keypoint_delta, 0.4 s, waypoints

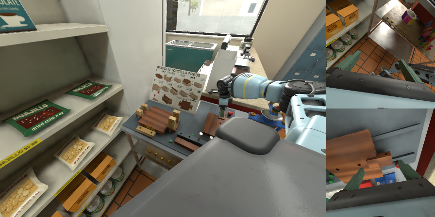R 412 503 551, 26 96 -5, 46 -8 88, 95. L -250 642 -88, 21 67 71, 97 -20 -10, 110. Base. Head -34 41. Camera 1420, 0 66 75, 100 0 0

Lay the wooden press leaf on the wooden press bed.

R505534498 L500500500 B500500500 E500500
